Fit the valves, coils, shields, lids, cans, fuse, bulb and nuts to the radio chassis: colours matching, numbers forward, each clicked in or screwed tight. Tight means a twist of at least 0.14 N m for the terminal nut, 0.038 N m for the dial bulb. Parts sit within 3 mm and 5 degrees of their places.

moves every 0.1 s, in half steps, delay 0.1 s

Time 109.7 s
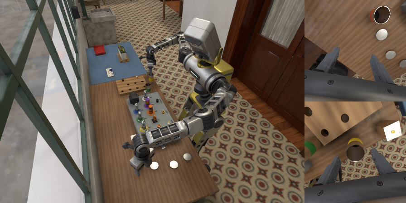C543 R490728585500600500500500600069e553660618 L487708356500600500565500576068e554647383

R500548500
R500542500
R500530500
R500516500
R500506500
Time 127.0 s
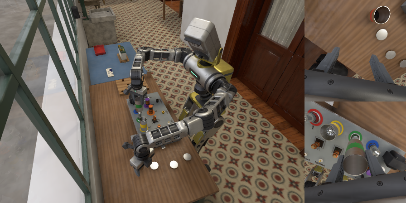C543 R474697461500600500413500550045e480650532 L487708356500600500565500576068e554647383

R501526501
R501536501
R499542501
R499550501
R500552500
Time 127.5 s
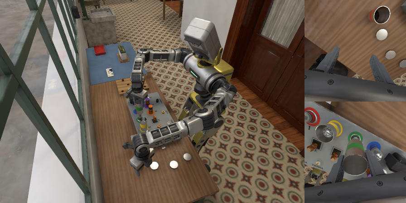C543 R474705461500600500413500550045e480654533 L487708356500600500565500576068e554647383

R500550500
R500546500
R500538500
R500528500
R500522500
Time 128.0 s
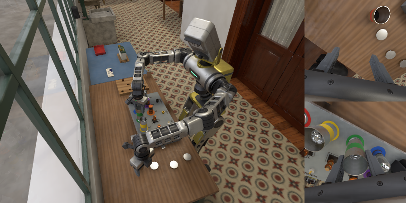C543 R474719461500600500413500550045e479661533 L487708356500600500565500576068e554647383

R500518500
R500516500
R500514500
R500516500
R500522500500500500500
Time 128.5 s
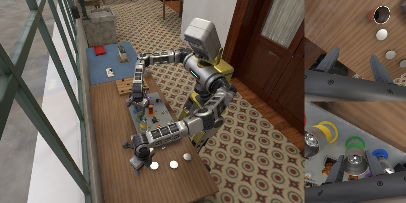C543 R474722461500600500413500550045e479662533 L488707356500600500565500576068e554647383

R500530500
R500536503
hold
hold
R502530504
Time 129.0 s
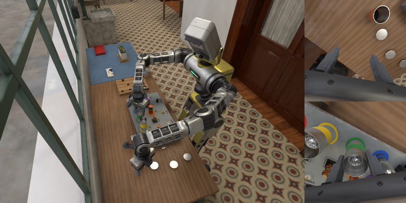C543 R474723461499600499414500550045e479663533 L488707356500600500565500576068e554647383

hold
hold
R500518503
R500508503
R500502503
R500496503
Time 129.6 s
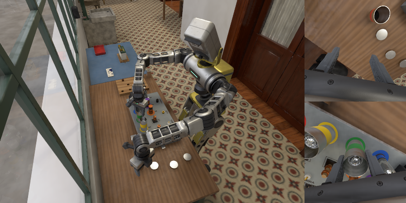C543 R474723461499600499414500550045e479663533 L487708356500600500565500576068e554647383

hold
hold
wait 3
R500498503503500497523
hold
hold
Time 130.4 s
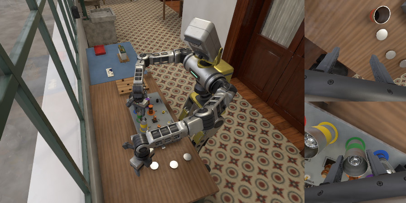C543 R474723461500600499414500550066e479663533 L487707356500600500565500576068e554647383

hold
R501488499 L496504510500498500500
R500466500 L490508532500496500500
R500446508 L479514556500490500500
R501432525500504500500 L472522580500484500500
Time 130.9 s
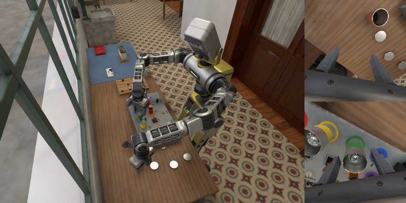C543 R474718461500600500413500550068e479660534 L486709360500600500563500578068e553646383

R503438551500508500500 L471530587500484500500
R506462578500510500500 L473532578500484500500
R507484595500512500500e502488593 L479536559500488500500
R507494603500514500500e510494600 L488538538501492501500
R507500603501514499492e517500598 L495536517
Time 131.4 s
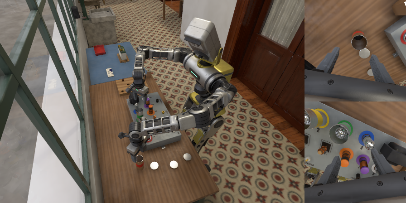C543 R475707477500600499418500557068e479655550 L479716379500600500552500585068e549647387

R507504600501514499500e524502594 L497530506500498500500
R507506600500516500500 L499520501
R507508603500516500500
R506508602503518500500
R507508600503518500500
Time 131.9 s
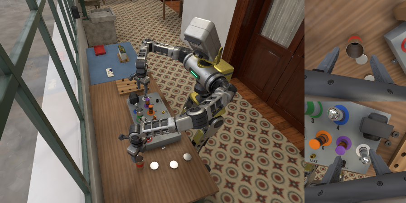C543 R477708509500600499428500569060e490656583 L478723382500600500550500587068e548650387

R507510600501518499500
R506510602501518499500
R506508602500518500500
R507508600500518500500
R507508600500518500500
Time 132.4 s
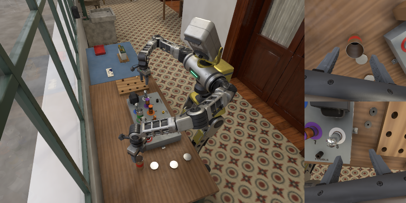C543 R479710537500600499441500581060e510659605 L478723381500600500550500587068e548650387

R507508600501518499500
R507510600501518499500e587508540
R506510602501518501500e585510533
R506508602501518501500e584510526 Le497494503
R507508600500518500500e578508518
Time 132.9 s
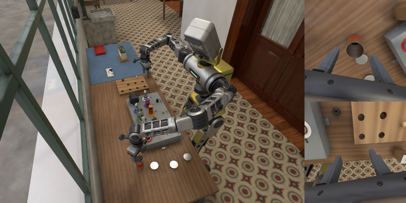C543 R481712562500600500455500589060e530661615 L478723381500600500550500586068e548650387

R507512600501516499500e569504513
R507514600501516499500e560502508
R507516600500514500500e553500504
R507520600501514501500e547500502
R505524590501512501500e533506500
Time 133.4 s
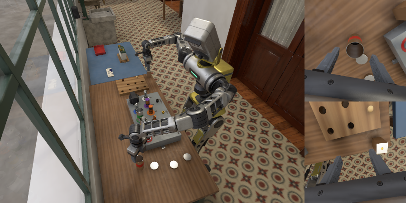C543 R483716593500600499470501596060e552662618 L478723381500600500550500587068e548649387

R504530576500510500500
R503534556500508500500
R503536535503506500500
R501532514
R500526503
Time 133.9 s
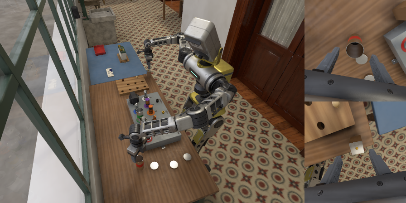C543 R484725610500600500478500598060e555662618 L478723381500600500550500587068e548649387

R500518500
R500508500
hold
hold
L500514497
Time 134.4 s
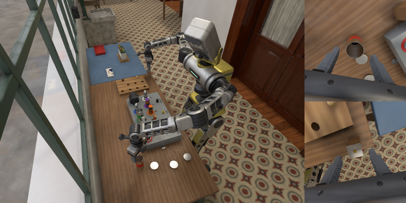C543 R484728610500600500478500598060e554662618 L478723381500600500550500587068e548649387

L500528497
L500542500
L500548500
L501546499
L501538499
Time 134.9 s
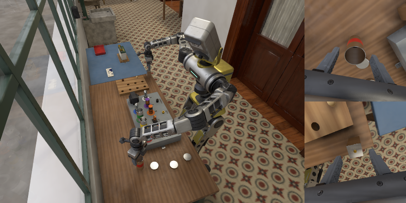C543 R484728610500600500478500598060e554662618 L478733381500600500550500587068e546655388

L499524499
L500512500
hold
hold
hold
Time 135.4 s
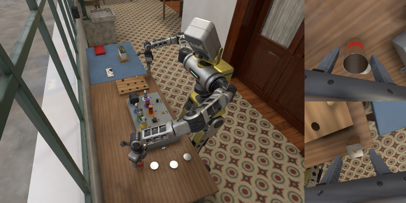C543 R484728610500600500478500598060e554662618 L478738381500600500550500586068e546657388

L499500499500500500460
L500500500500500500460
L499500501500500500460
L500500500500500500490
L500500500500500500490
L500500500500500500490
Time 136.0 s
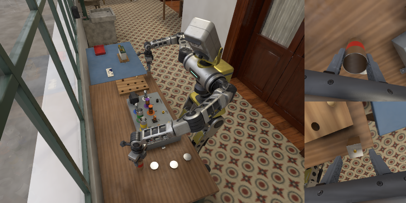C543 R484728610500600500478500598060e554662618 L478738381500600500550500587045e546657388

hold
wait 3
L500482503
L502460507
L507434517
L510420531
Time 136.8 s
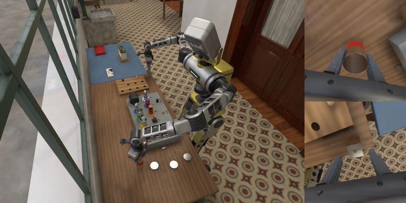C543 R484728610500600500478500598060e554662618 L479729383500600500550500587045e548652387

L513414546
L515414559
L518418567e516440506
L521424572501500499500
L521428575
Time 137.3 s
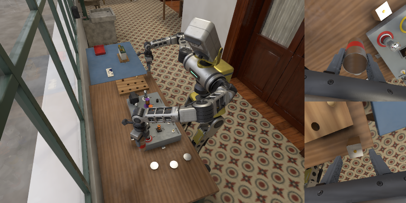C543 R484728610500600500478500598060e554662618 L483706399500600500550500587045e553636387

L521432578
L520442577
L518458570
L513484552
L509508535
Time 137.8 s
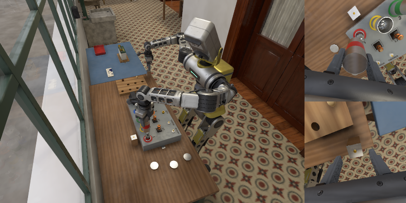C543 R484728610500600500478500598060e554662618 L488693417500600500550500587045e554628390

L505522518
L502524504
L499514499
hold
L500500500
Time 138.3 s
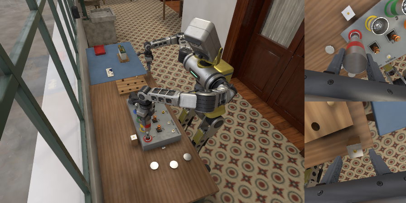C543 R484728610500600500478500598060e554662618 L489697421500600500550500587045e553629391

hold
L500502500
L501512499
L503526497
L503536497e496508499
L500544500
L499548501
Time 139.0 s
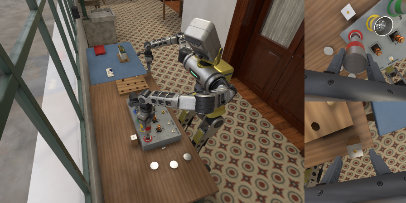C543 R484728610500600500478500598060e555662618 L489705420500600500550500587045e552631391

L500552500
L500550500
L500546500
L500538500
L500530500
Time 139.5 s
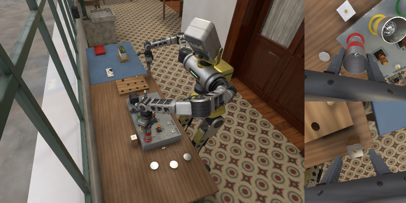C543 R484728610500600500478500598060e554662618 L489717420500600500550500587045e550636390

L500522500
L500516500
L500514500
L500516500
L500516500
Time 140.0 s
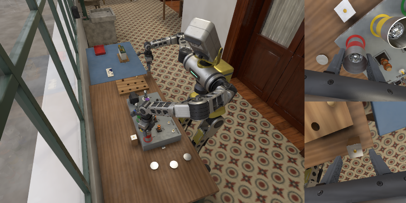C543 R484728610500600500478500598060e554662618 L489722420500600500550500586045e548639390

L500524500
L500530500
L501534499
hold
L503532497
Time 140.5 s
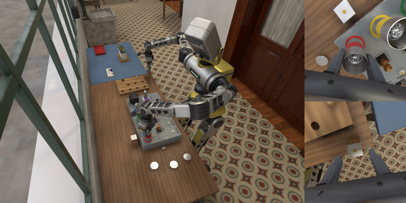C543 R484728610500600500478500598060e554662618 L489723421499600500551500586045e548640390

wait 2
L503520497
L503508497
L503502497
L503498497
hold
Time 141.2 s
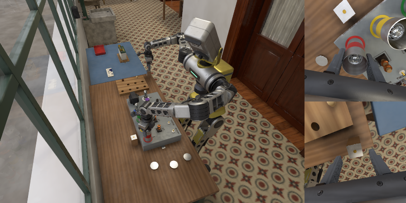C543 R484728610500600500478500598060e555662618 L489723421499600500550500586045e548640390

hold
R500500500
hold
hold
L503498497500500497523
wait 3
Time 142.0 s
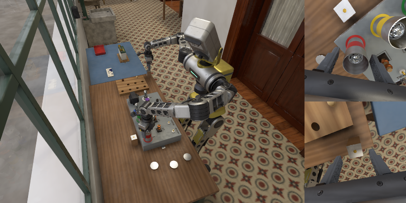C543 R484728610500600500478500598060e554662618 L489723420500600500550500586068e548640390

L499488501
L499466501e506476505
L502446489
L508436470
L514458445
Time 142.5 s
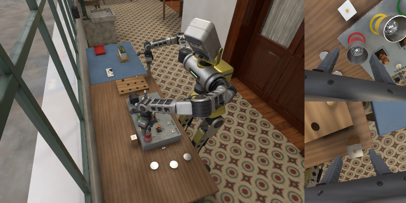C543 R484728610500600500478500598060e554662618 L490712417500600500550500586068e552634389

L521504422
L525540409500500500503
L523554408e537546458
L521560414e532550464
L521568419
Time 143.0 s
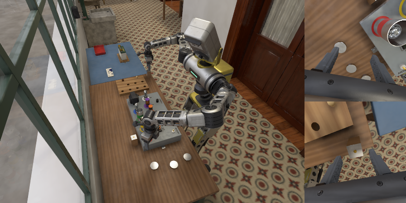C543 R484728610500600500478500598060e554662618 L496721394500600501551499586071e562643378

L517572432
L514572448e509546487
L508566467e505544491
L505556483e501536496
L500542494
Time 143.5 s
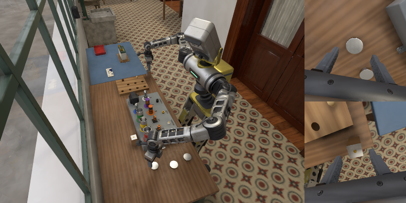C543 R484728610500600500478500598060e554662618 L499739382500600501551499586071e565653375

L499530499
L500520500
hold
hold
hold
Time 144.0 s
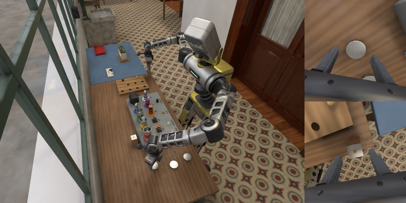C543 R484728610500600500478500598060e554662618 L499745381500600500551500586071e564657376

L500512503
L499526504
L500532503
L500530500
L500520500
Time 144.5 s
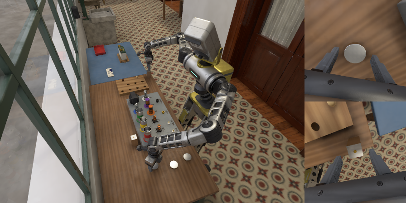C543 R484728610500600500478500598060e554662618 L500750382500600500550500586071e562659376

L499510501
hold
hold
L500500500500500500460
L500500500500500500460
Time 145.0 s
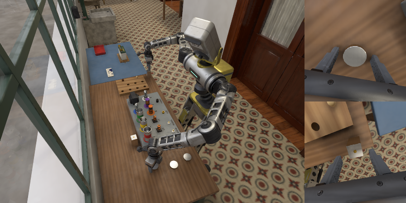C543 R484728610500600500478500598060e554662618 L499752382500600500551500586068e562661377

L500500500500500500460
L500500500500500500490
L500500500500500500490
L500500500500500500490
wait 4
L500482500
L500460500
L497432506
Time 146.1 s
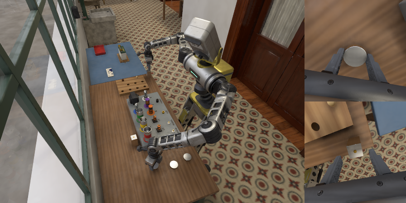C543 R484728610500600500478500598060e554662618 L499749382500600500551500586049e562660376

L496414513
L494404522e510446501
L491402535e503448505
L486408549
L481418561
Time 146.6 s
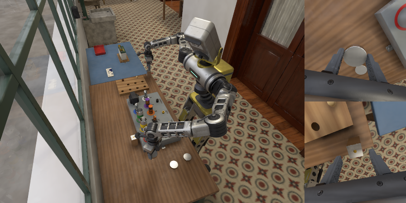C543 R484728610500600500478500598060e554662618 L497725388500600500550500586049e565648376

L477428571
L475440582
L473454591
L470464597500500500500e453472544
L469474598
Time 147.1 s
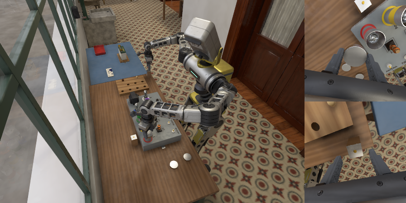C543 R484728610500600501478499598060e554662618 L490707413500600500551500586049e555638385

L469480598
L470486599
L469490601
L468494602
L469496601
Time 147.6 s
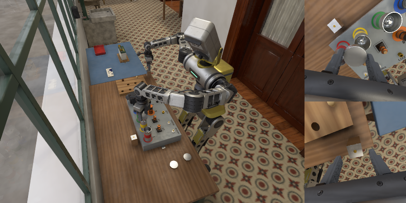C543 R484728610500600500478499598060e554662618 L482703438500600500550500586049e543635398

L473504591e459500570
L476512578
L482520556
L489528536
L494528516
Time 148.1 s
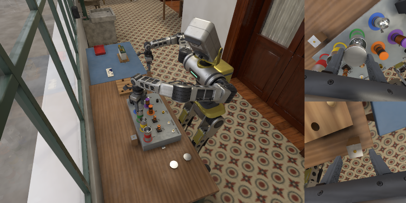C543 R484728610500600500478500598060e554662618 L475707460500600500550500586049e531638416

L499524504
L500514500
hold
hold
L499510499
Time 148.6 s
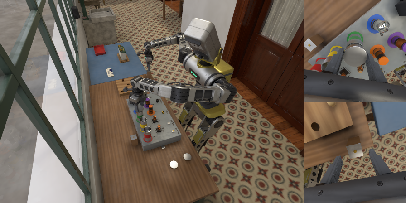C543 R484728610500600500478500598060e554662618 L475710461500600500550500586049e530640417

L496518499500502500500
L496516499500514500500
L499510499500530500500
L500504500500536500500
L501506499499530499500
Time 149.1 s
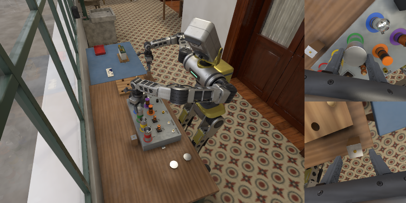C543 R484728610500600500478500598060e554662618 L474713461500600500563500578049e529642417

L500506500500504500500
L499504499500478500500
L499502499500466500500
L499502499499466501500
L499500499499480501500
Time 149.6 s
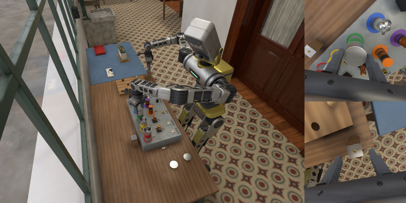C543 R484728610500600500478500598060e554662618 L474715461500600500553500585049e529643417

hold
L499500499500498500500
hold
hold
L499508499
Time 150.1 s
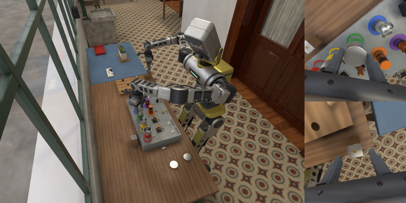C543 R484728610500600500478500598060e554662618 L474715461500600500550500587049e529643417

L499514499
L500518497
L500522497
L500528497
L500534497
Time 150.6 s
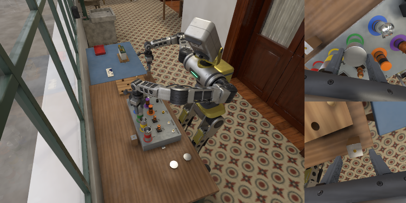C543 R484728610500600500478500598060e554662618 L474716461499600501550500587049e529644417

hold
hold
hold
L500516497
L500508497
L500502497
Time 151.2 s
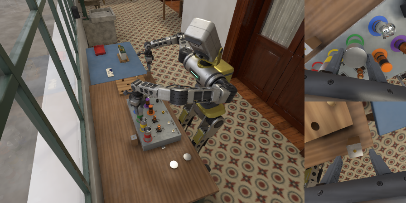C543 R484728610500600500478500598060e554662618 L474717461499600500550500587049e529644417

L500498497
L500496497
hold
hold
L500498497
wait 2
L500498497499500499521
hold
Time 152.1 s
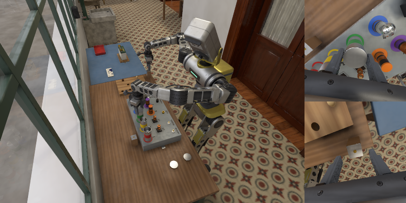C543 R484728610500600500478500598060e554662618 L474717461500600500550500587051e529644417

hold
hold
L501488501
L501468501
L515454486
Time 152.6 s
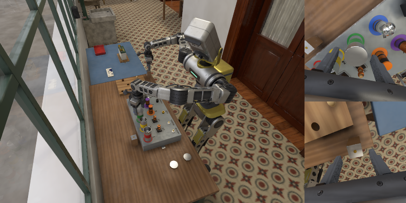C543 R484728610500600500478500598060e554662618 L474713460500600500550500587070e529642417

L539452465
L559464448e546458434
L570486439e554464428
L576502436e557480425
L577510435e561492426
